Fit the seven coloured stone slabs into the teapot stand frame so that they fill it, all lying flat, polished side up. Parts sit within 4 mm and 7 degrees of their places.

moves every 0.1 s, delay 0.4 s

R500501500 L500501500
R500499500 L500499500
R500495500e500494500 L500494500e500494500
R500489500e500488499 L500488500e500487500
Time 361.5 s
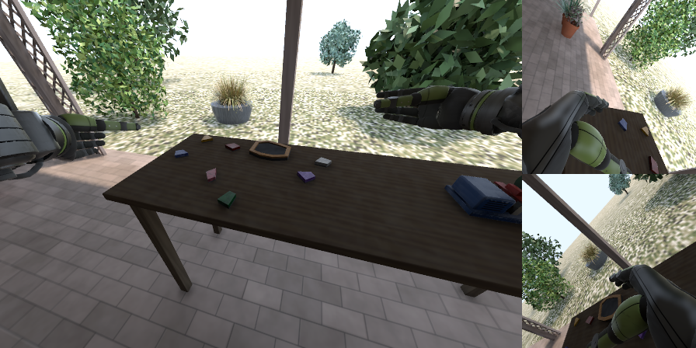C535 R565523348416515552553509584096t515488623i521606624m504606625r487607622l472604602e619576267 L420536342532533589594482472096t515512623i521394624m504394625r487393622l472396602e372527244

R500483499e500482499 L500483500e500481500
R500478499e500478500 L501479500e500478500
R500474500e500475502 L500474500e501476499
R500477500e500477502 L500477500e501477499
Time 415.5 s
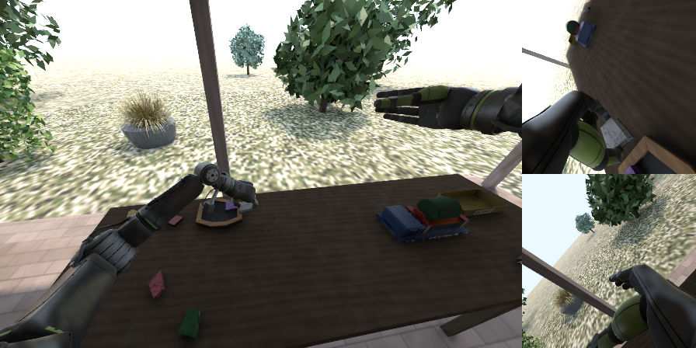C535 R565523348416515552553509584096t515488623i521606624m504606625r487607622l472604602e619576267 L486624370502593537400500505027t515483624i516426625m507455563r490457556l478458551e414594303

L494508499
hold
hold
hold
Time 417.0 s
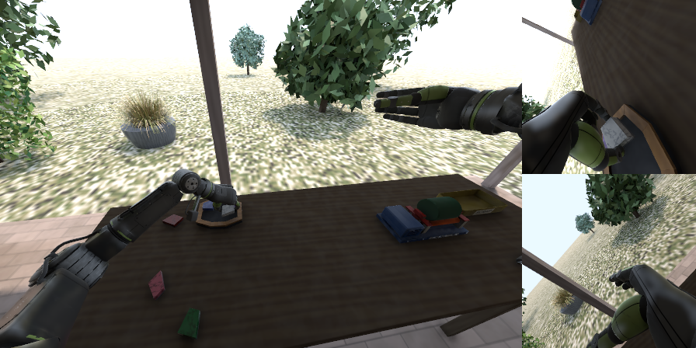C535 R565523348416515552553509584096t515488623i521606624m504606625r487607622l472604602e619576267 L471627370496593536401500489027t516483624i516426625m507455563r490457556l478458551e402595295

L499506500
L499505500
L500505500
L502504500
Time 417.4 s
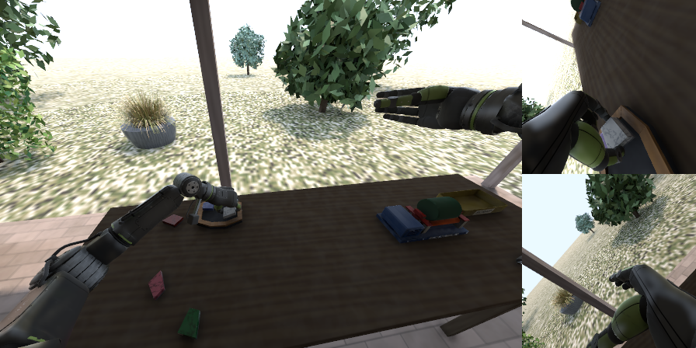C535 R565523348416515552553509584096t515488623i521606624m504606625r487607622l472604602e619576267 L472630369498593537400501490027t516483624i516426625m507455563r490457556l478458551e402596294

L504503500
hold
hold
hold
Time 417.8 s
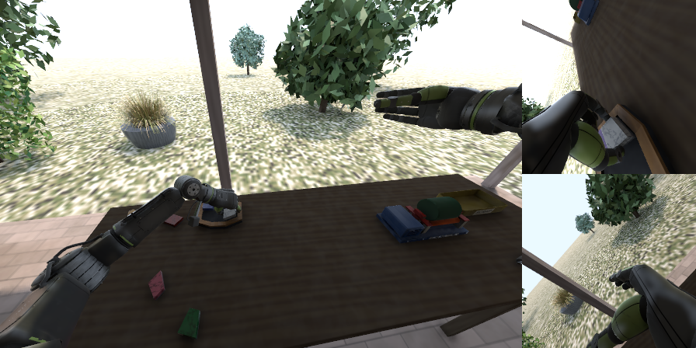C535 R565523348416515552553509584096t515488623i521606624m504606625r487607622l472604602e619576267 L472633370498593537400501490027t516483624i516426625m507455563r490457556l478458551e403597294

hold
Lt500489498i500511498
Lt500496500i500504500
Lt500501500i500499500
Lt500503500i501497500
Lt500504500i501495500
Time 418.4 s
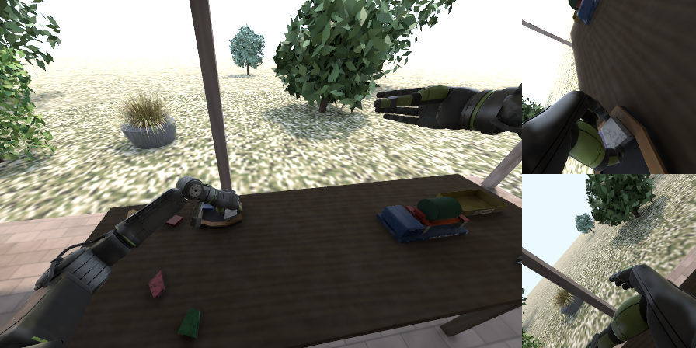C535 R565523348416515552553509584096t515488623i521606624m504606625r487607622l472604602e619576267 L473633370498593537400501490027t516483624i515426625m507455563r490457556l478458551e403598294

hold
Li500497500m500501503r500502502l500501502
Lt499500500m500501506r500501504l500501503
Lt499500500i499499500r500503505l501502506
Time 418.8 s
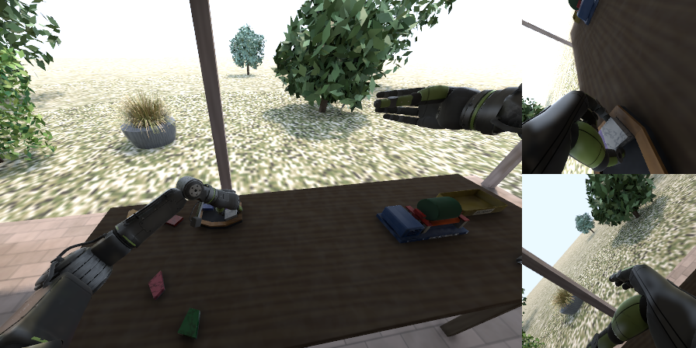C535 R565523348416515552553509584096t515488623i521606624m504606625r487607622l472604602e619576267 L473633370498593537400501490031t516485624i515423625m507455563r490457556l478458551e403598294

Lm500500506r500501506l501501503
Lm500500506
Lr500500504l500500502
Lr500500502
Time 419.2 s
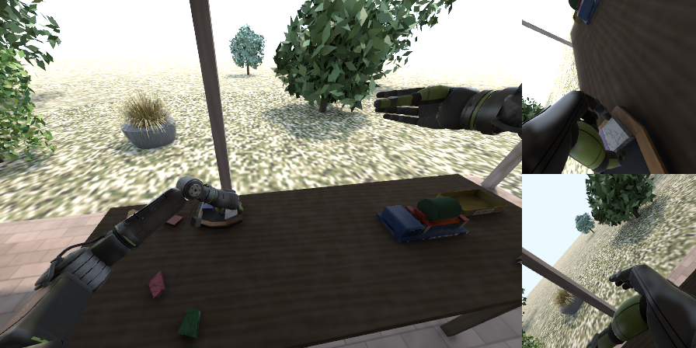C535 R565523348416515552553509584096t515488623i521606624m504606625r487607622l472604602e619576267 L473633370498593537400501490034t516487624i516420625m507456567r490459558l478459553e403598294

Lr500500502
L501500499l500500502
L503500499r500500501
L504499499
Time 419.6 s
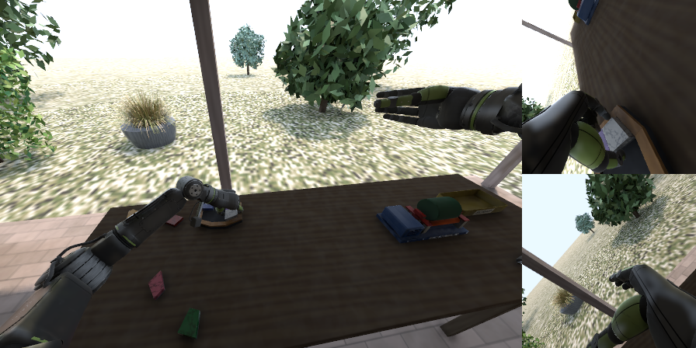C535 R565523348416515552553509584096t515488623i521606624m504606625r487607622l472604602e619576267 L473633370498593537400501490035t515488624i515419625m507456573r490460564l478460556e403598294

L503499499l501501501
hold
Lt500499500
hold
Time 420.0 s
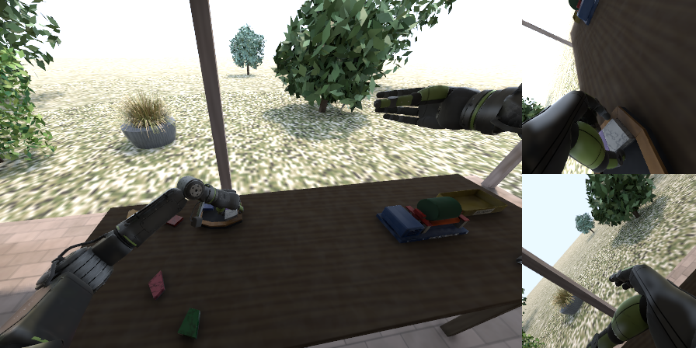C535 R565523348416515552553509584096t515488623i521606624m504606625r487607622l472604602e619576267 L473633370497593537400501490035t515488624i515419625m507456574r490460566l478460559e404598294

hold
L500489499t500501500i500497500
L498478499499499500500t500502500
L488479500496494500500
L478487499493489499500t500501500
L470494499491486498500
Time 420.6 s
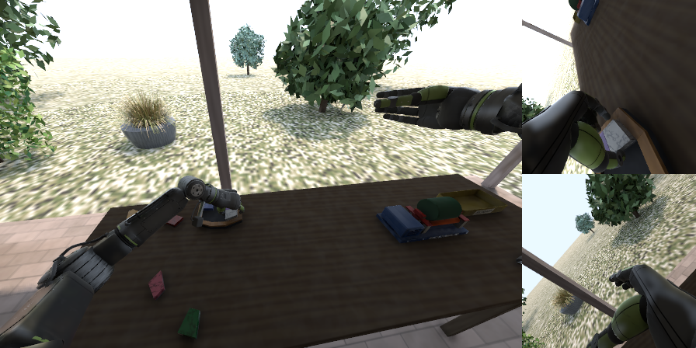C535 R565523348416515552553509584096t515488623i521606624m504606625r487607622l472604602e619576267 L474633370497593537400501490035t515488624i515419626m507456574r490460566l479461560e404597295

L468498499490485497500
L467500499490484496500
L467500499490484496500
L466500499490484496500
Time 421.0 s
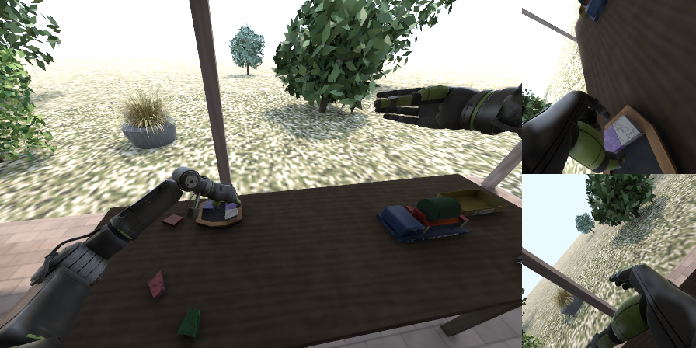C535 R565523348416515552553509584096t515488623i521606624m504606625r487607622l472604602e619576267 L467625370495595530402501479038t515490624i515417625m507456574r490460566l479461560e400593294

L467499499490484495500
L466500499491484495500
L466500499491485494500
L466500499492484493500
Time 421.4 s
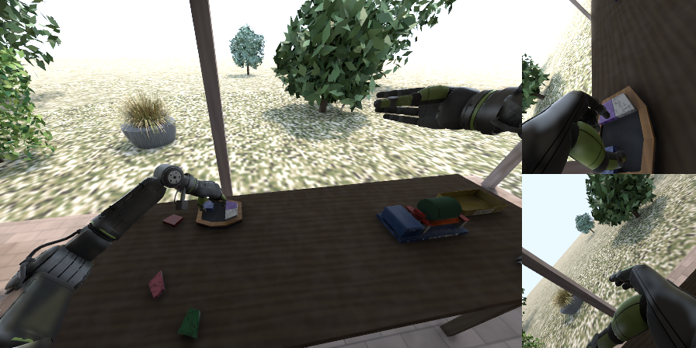C535 R565523348416515552553509584096t515488623i521606624m504606625r487607622l472604602e619576267 L455625370495599515409501459038t515490624i515417625m507456574r490460566l479461560e396592292

L466500499492484493500
L466500498492485493500
L466500498493485492500e488492488
L466500498494484491500e488493488
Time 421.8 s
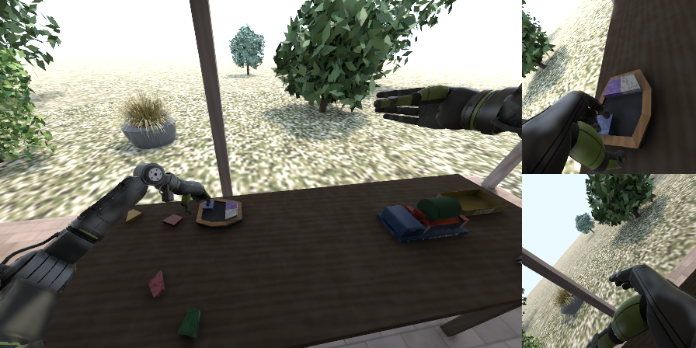C535 R565523348416515552553509584096t515488623i521606624m504606625r487607622l472604602e619576267 L440625369501600500421501439038t515490624i515417625m507456574r490460566l479461560e391590288

L466500498495484491500
L468501498495486492500
L471500498496487492500
L477501498497489493500
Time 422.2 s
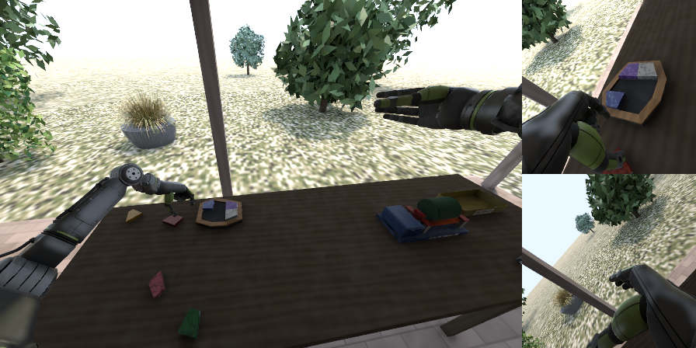C535 R565523348416515552553509584096t515488623i521606624m504606625r487607622l472604602e619577267 L424625369516598489440500420038t515490624i515417625m507456574r490460566l479461560e385587282

L483501498498492495500
L491501499499496498500
hold
hold
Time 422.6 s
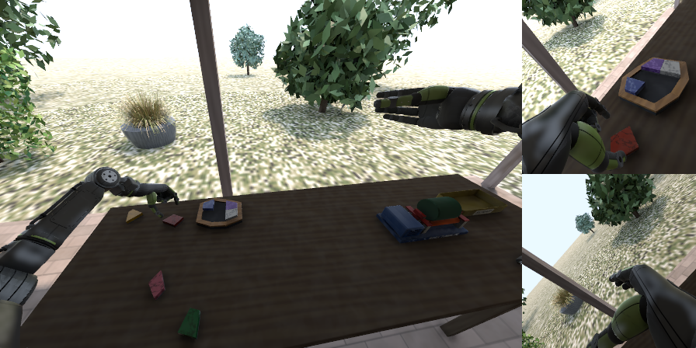C535 R565523348416515552553509584096t515488623i521606624m504606625r487607622l472604602e619576267 L412625368529595487457501410038t515490624i515417625m507456574r490460566l479461560e383586279

hold
L504507498
L508515497
L510518497
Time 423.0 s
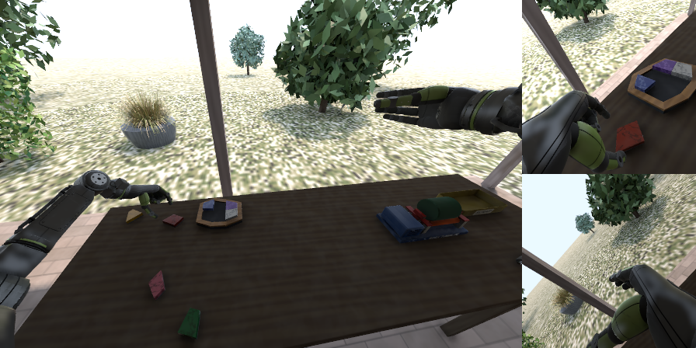C535 R565523348416515552553509584096t515488623i521606624m504606625r487607622l472604602e619576267 L408625368535593487464500407038t515490624i515417625m507456574r490460566l479461560e382586278

L510517498
L508517497499501500500
L506516497t500498500i500501500
L505513498t500494500i500506500m500500499r500500499l500500499
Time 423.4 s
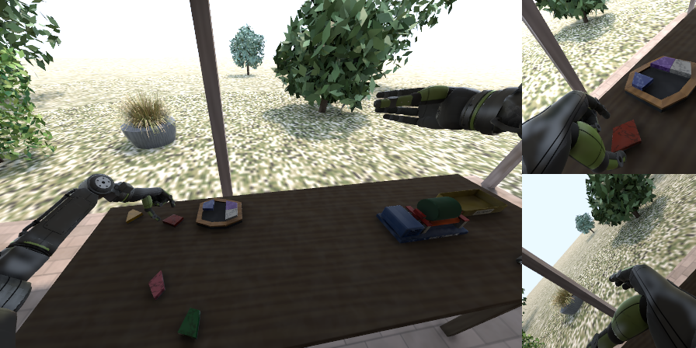C535 R565523348416515552553509584096t515488623i521606624m504606625r487607622l472604602e619576267 L410629368534593487464500407038t515490624i515417625m507456574r490460566l479461560e382587277

L503510498t500499500i500501500m500500501r500500501l500500501
L502506498r500500501l500500501
Ll500500501
hold
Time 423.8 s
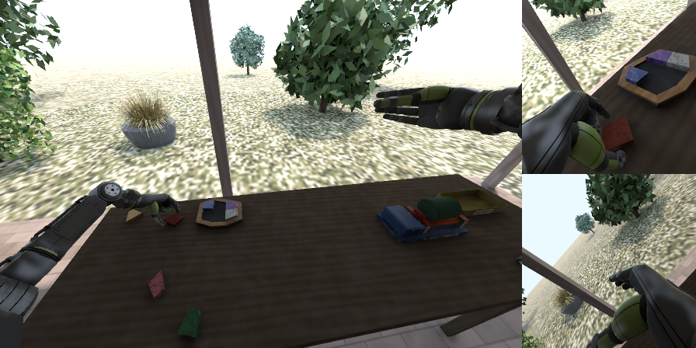C535 R565523348416515552553509584096t515488623i521606624m504606625r487607622l472604602e619576267 L413636367535593486463500407037t515489624i515417625m507456574r490460566l479461560e383590277

Lt500499500i500501500r500500499l500500499
Lt500494500i500506500m500500499r500500498
Lt500495500i500505500r500500499
Lt500495500i500505500
L500501499t500496500i500505500r500500501
Li500505500m500500501
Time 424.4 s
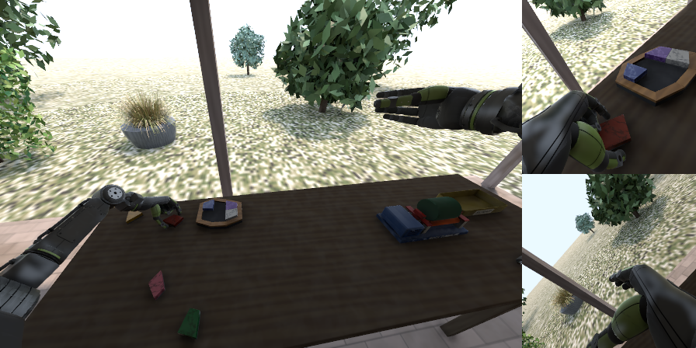C535 R565523348416515552553509584096t515488623i521606624m504606625r487607622l472604602e619576267 L414638366534593486463500407036t515488624i515418625m507456575r490460566l479461560e384591276

Lt500496500i500501500
Lt500499500i500502500
Lt500494499i501507499m500500499r500500499
Lt500489498i501513497m500500497r500500497l501500497
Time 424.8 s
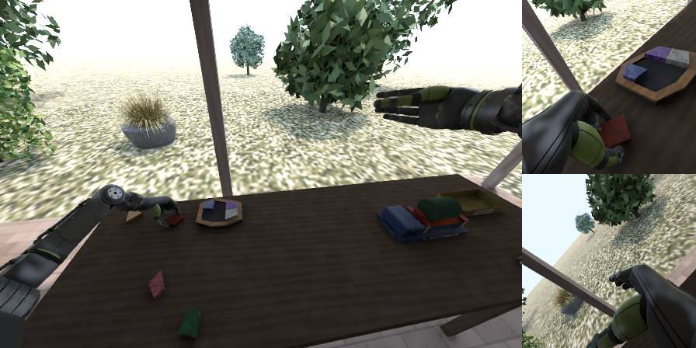C535 R565523348416515552553509584096t515488623i521606624m504606625r487607622l472604602e619576267 L414638366534593486463500407027t515482624i515424626m507456574r490460566l479461559e384592276

Lt501486497i502516496
Li502514497m500500497r500500497
Lt501485497i502514497m500500497r500500497l501500497
Lm500500497r500500497
Lm500500497r500500497
L500498500m500500497r500500497l500500498
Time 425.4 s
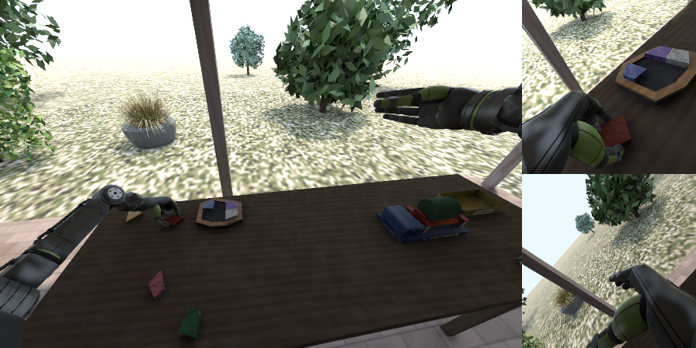C535 R565523348416515552553509584096t515488623i521606624m504606625r487607622l472604602e619576267 L414638366534593486463500407024t515480624i515428625m507456572r490460563l479461557e384592276

L501489500
L503478500501498500500m500500497r500499498l500499498
L508471503501493501500
L515471507500488501500m500500497r499499499l500499499
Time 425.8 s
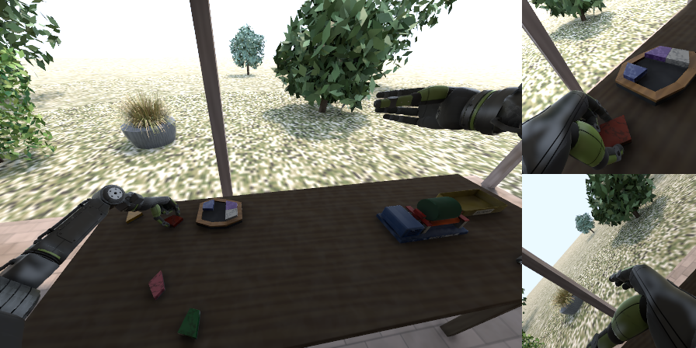C535 R565523348416515552553509584096t515488623i521606624m504606625r487607622l472604602e619576267 L414638366534593486463500407023t515480624i515428625m507456568r491460560l480461554e384591276

L520480510499484500500
L522491512500482500500m500499498r499499499l500499499
L524498512500482500500
L524500512500482500500
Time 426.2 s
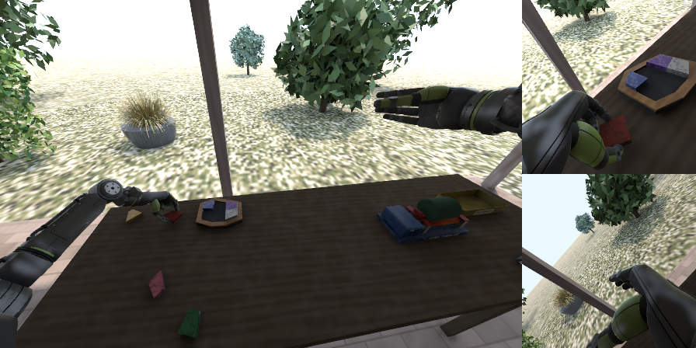C535 R565523348416515552553509584096t515488623i521606624m504606625r487607622l472604602e619576267 L415631367535593488467500406024t515480624i515428625m507456565r491460558l479460552e382589276

L523500512500481500500r500499499l500499499
L524500512501481500500
L524500512501481500500
L523500512500481500500
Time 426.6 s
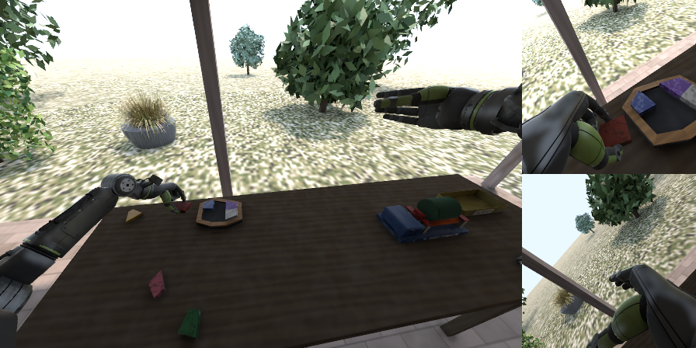C535 R565523348416515552553509584096t515488623i521606624m504606625r487607622l472604602e619576267 L426625373536593497495499400024t515480624i515428625m507455563r490459557l479459551e384589278

L523501512500481500500
L524500512500482500500
L524500512500482500500
L523500512501481500500e529506521
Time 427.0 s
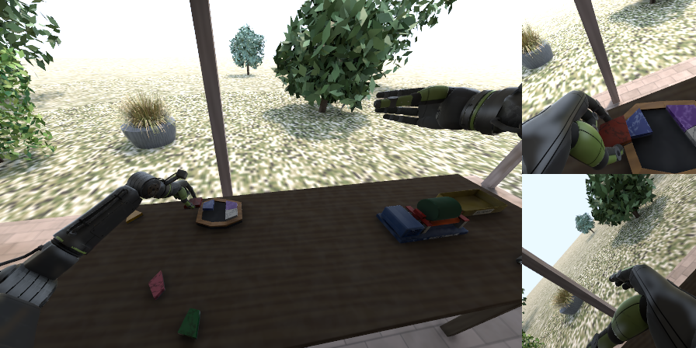C535 R565523348416515552553509584096t515488623i521606624m504606625r487607622l472604602e619576267 L437625379536593508523500403024t515480624i515428625m507455563r490458556l478458551e390593285

L523500512501481500500e530504521
L524500512500482500500
L524501512500482500500
L524500512500482501500
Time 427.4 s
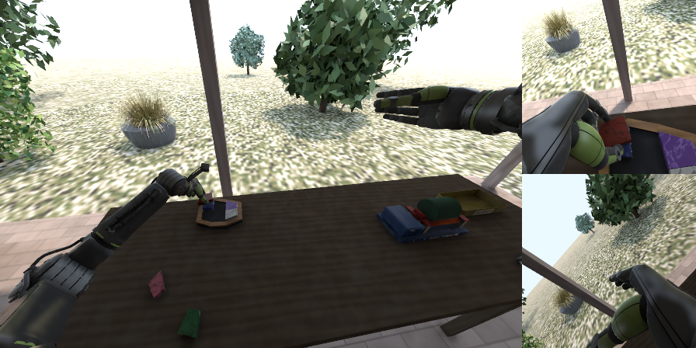C535 R565523348416515552553509584096t515488623i521606624m504606625r487607622l472604602e619576267 L447625385533593517548499412024t515480624i515428625m507455563r490458556l478458550e402597293

L524500511500482501500
L524499511501482500500
L523500511500483500500
L520500510500485500500
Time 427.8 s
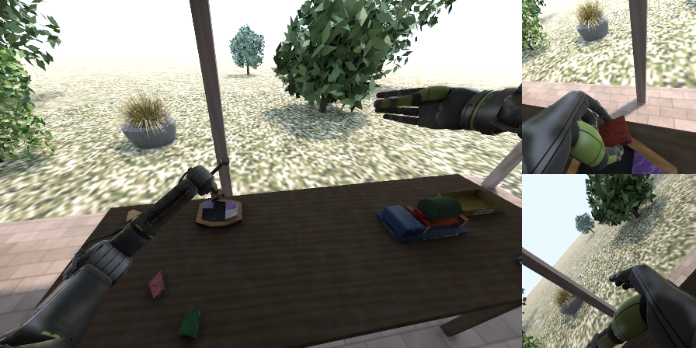C535 R565523348416515552553509584096t515488623i521606624m504606625r487607622l472604602e619576267 L456625390528593525568499427024t515480624i515428625m507455563r490458556l478458550e414598300

L516500508500487500500t502485497r500499500
L512500505500491500500
L506500502501495500500
hold
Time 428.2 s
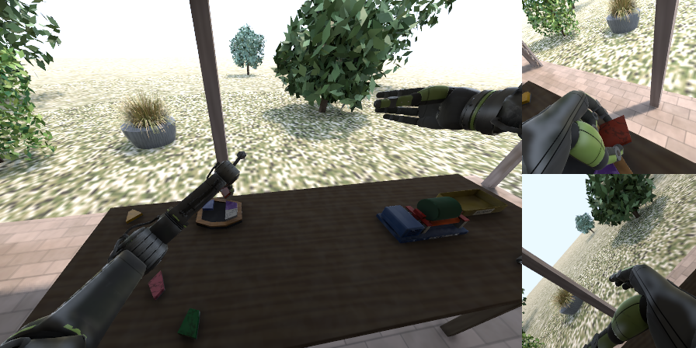C535 R565523348416515552553509584096t515488623i521606624m504606625r487607622l472604602e619576267 L468625396519593531586499450024t515480624i515428625m507455563r490458556l478458550e436595309

L499500499500500500500
L499500499
B500499501
B500494507
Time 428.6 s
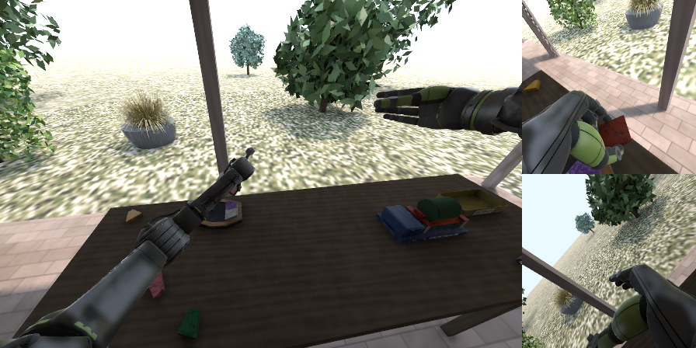C535 R565523348416515552553509584096t515488623i521606624m504606625r487607622l472604602e619576267 L472625399515593534592500460024t516480624i515428625m507455563r490457556l478458550e442593310

B500484519
B501473534
B501463546
B502454556
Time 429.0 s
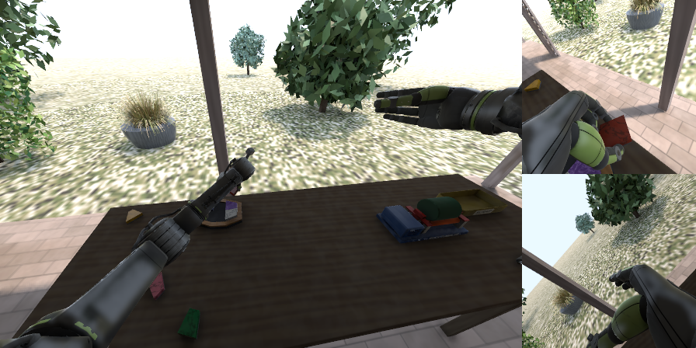C535 R565523348416515552553509584096t515488623i521606624m504606625r487607622l472604602e619576267 L472625399515593534592500460024t516480624i515428625m507455563r490457556l478458550e443593310

B502448563
B503444568
B503443570
B503445568
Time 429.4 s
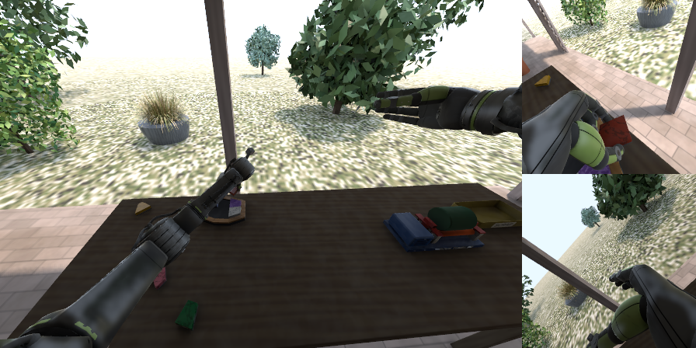C535 R565523348416515552553509584096t515488623i521606624m504606625r487607622l472604602e621576269 L472625399515593534592499460024t516480624i515428625m507455563r490457556l478458550e444593309

B503448564
B502454557
B502462548
B501471536
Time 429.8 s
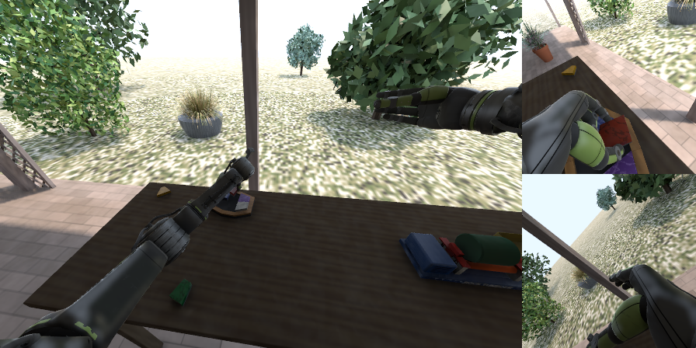C535 R565523348416515552553509584096t515488623i521606624m504606625r487607622l472604602e619576267 L472625399515593534592500460024t516480624i515428625m507455563r490457556l478458550e442593311

B500481523
hold
hold
hold
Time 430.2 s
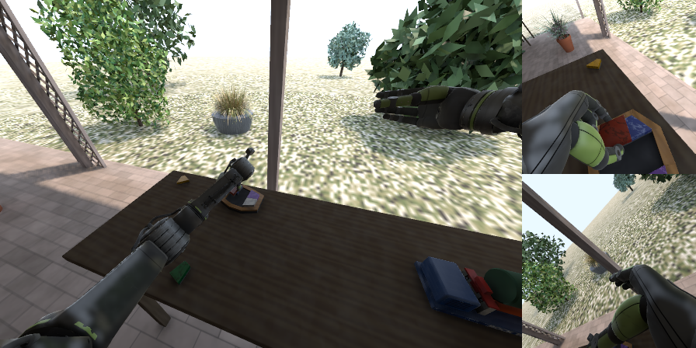C535 R565523348416515552553509584096t515488623i521606624m504606625r487607622l472604602e618576267 L471625399515593534592500460024t516480624i515428625m507455563r490457556l478458550e442593311

hold
hold
hold
hold
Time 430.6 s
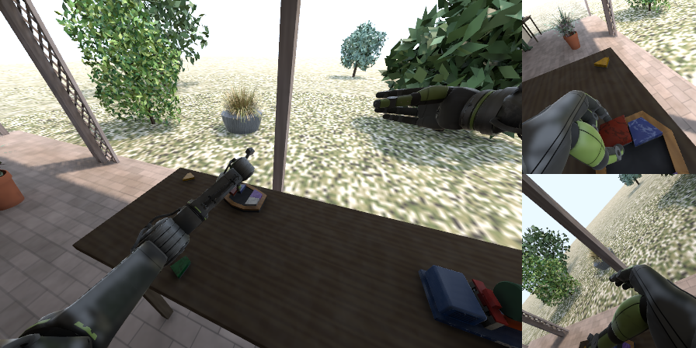C535 R565523348416515552553509584096t515488623i521606624m504606625r487607622l472604602e619576267 L472625399515593534592500460024t516480624i515428625m507455563r490457556l478458550e442593310

hold
L500504499
L501507499499501500500
L502509498
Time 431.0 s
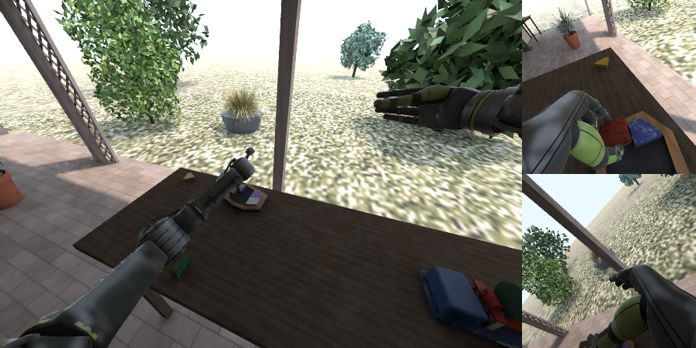C535 R565523348416515552553509584096t515488623i521606624m504606625r487607622l472604602e619576267 L472625399515593534592500460024t516480624i515428625m507455563r490457556l478458550e442593310

L502508498
L501509499
L500509500
L500507500
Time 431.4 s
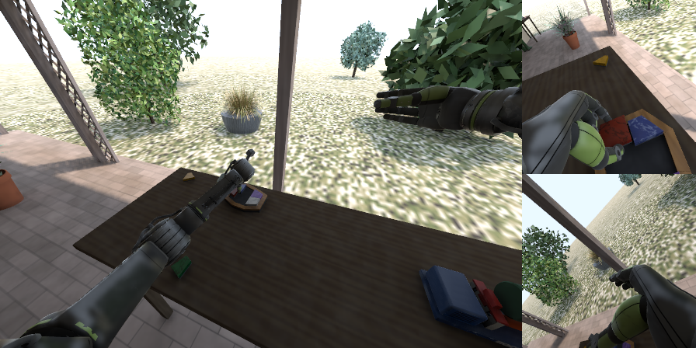C535 R565523348416515552553509584096t515488623i521606624m504606625r487607622l472604602e619576267 L472627399515593533591499459024t516480624i515428625m507455563r490457556l478458550e443593310

L500505500
L499505500
L499506500
L498504500
